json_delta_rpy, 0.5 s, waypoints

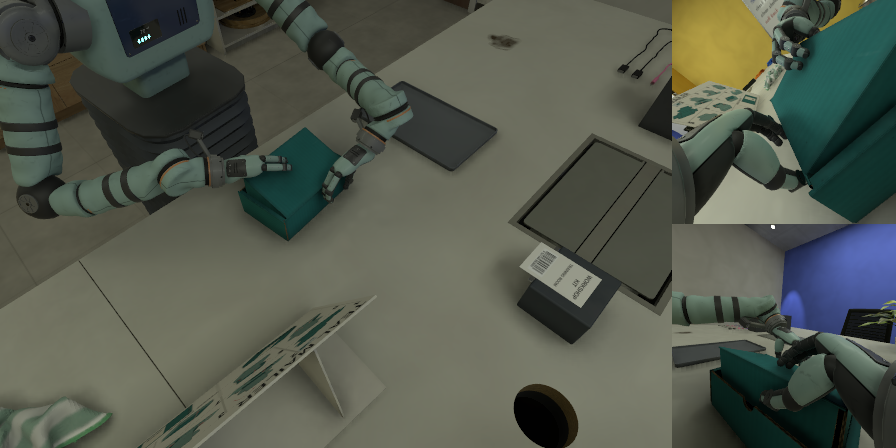R 421 -16 846, 1 79 -61, 87 29 39, 42, tips 15 13 105, 18 63 105, 4 72 105. L 541 47 792, -10 -24 -97, 1 97 -24, 48, tips 13 -9 104, 18 -70 105, 3 -69 105. Base. Camera 953 -413 1470, -41 45 -79, 76 65 -3

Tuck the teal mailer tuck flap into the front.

{"right": {"position": {"x": 0.5, "y": 0.2, "z": -1.4}, "rotation": {"roll": -0.2, "pitch": 0.3, "yaw": 0.1}, "grip": 0.50, "thumb": {"thumb_x": -2.0, "thumb_y": 1.2, "thumb_z": 0.0}, "index": {"index_x": 0.0, "index_y": 0.8, "index_z": 0.5}, "middle": {"middle_x": 0.0, "middle_y": -4.0, "middle_z": 0.0}}, "left": {"position": {"x": 0.2, "y": 0.1, "z": -0.2}, "thumb": {"thumb_x": 0.2, "thumb_y": -0.4, "thumb_z": 0.0}, "index": {"index_x": 0.0, "index_y": -0.2, "index_z": 0.0}, "middle": {"middle_x": 0.0, "middle_y": 0.1, "middle_z": 0.1}}}
